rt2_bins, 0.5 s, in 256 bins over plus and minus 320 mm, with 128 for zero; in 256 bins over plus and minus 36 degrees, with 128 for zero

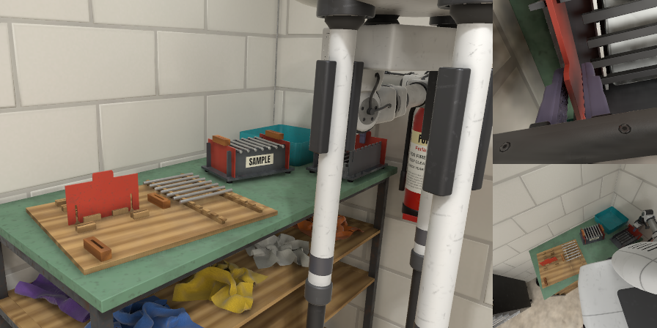R 650 -446 98, 0 0 -100, -35 94 0, 16. Base. Camera -523 687 413, 85 -46 -26, -47 -88 2

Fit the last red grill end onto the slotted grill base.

0 127 133 151 128 128 132 195 128 128 128
